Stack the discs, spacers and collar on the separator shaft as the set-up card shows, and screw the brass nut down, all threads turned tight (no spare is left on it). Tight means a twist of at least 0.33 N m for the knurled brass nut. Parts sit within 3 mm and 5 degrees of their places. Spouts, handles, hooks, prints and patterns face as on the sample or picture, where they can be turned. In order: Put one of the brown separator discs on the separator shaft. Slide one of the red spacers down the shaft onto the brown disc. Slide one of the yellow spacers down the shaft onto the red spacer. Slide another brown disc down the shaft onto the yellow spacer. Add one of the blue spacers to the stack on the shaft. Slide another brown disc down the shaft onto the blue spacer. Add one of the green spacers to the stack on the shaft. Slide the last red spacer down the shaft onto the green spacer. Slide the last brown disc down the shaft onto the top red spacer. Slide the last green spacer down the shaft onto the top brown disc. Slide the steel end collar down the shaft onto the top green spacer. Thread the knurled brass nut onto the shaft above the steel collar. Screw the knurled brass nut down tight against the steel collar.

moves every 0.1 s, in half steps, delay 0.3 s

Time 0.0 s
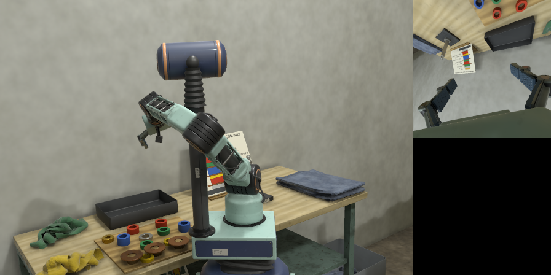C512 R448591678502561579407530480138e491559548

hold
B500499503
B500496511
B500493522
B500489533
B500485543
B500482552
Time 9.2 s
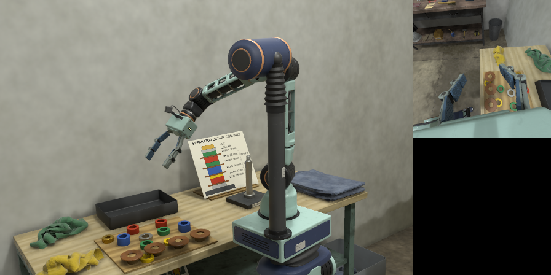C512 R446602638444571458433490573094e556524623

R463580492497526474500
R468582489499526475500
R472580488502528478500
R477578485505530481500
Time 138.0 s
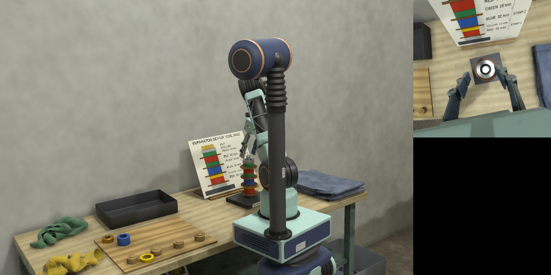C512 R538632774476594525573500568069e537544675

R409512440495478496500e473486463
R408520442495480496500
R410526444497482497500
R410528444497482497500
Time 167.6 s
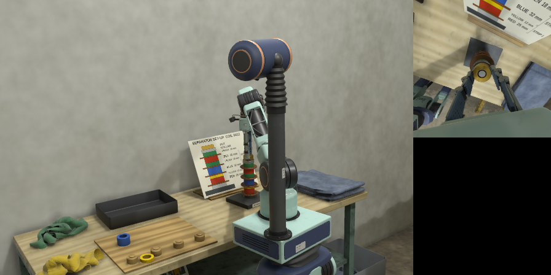C512 R539636780499600499537501593047e537561693

R496498501502610499500
R496498501501610496500e473510499
R496498501501612498500
R496498501501612496500
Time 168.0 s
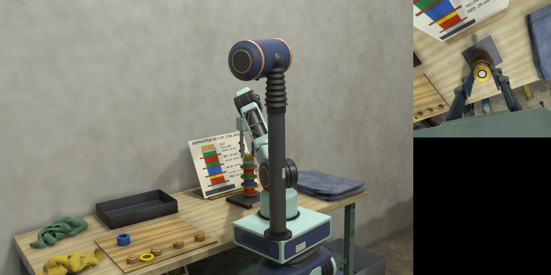C512 R539636780499600500594501534047e534562693

R496498501501612498500
R496498501499612498500
R496498501499612498500
R496498501499610498500e480518505
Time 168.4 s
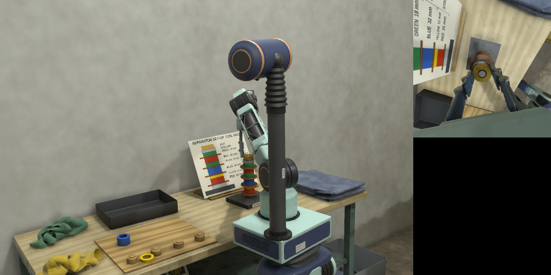C512 R539636780499600500589501453047e529564692

R496498501498610499500
R496498501498612499500
R496498501500612500500
R496498501500610500500
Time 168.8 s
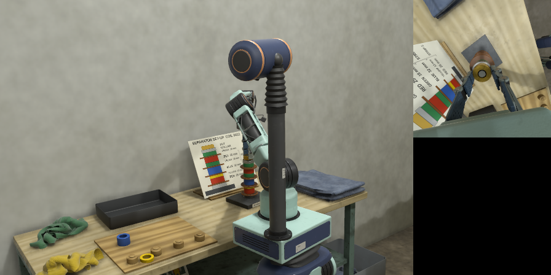C512 R539637780499600501525501403047e526566692

R496498501500612500500e488518507
R496498501500612500500
R496496501500612500500
R496496501502604501500
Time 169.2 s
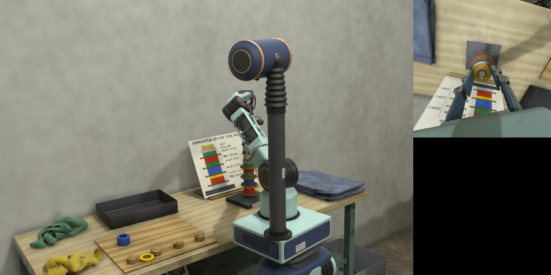C512 R539637780500600500445500417047e523568693

R496496501502564501500
hold
hold
hold
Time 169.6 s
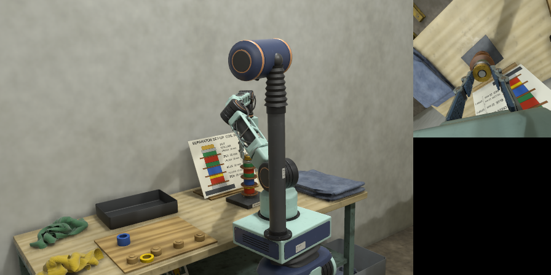C512 R539637780500600500401500483047e521571694

R500500500500500500500
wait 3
R498500499500500500511
R496498501
hold
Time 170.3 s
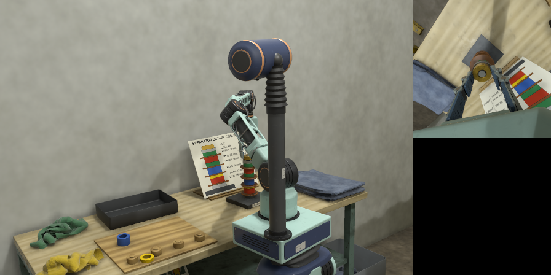C512 R539637780500600500400500493047e521572694

hold
R502500501500484500500
R500500500500440500500
R500500500500404500500
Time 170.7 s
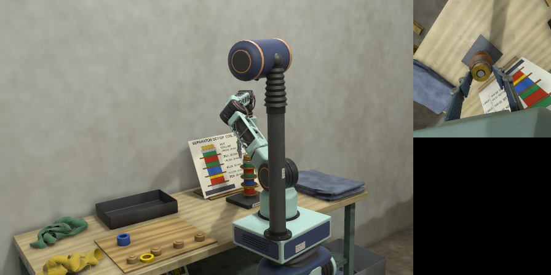C512 R538637780500600500400500493059e521572694

R500500500500392500500
R502500501500390500500
R500500500500388500500e511490499
R500498500499390502500
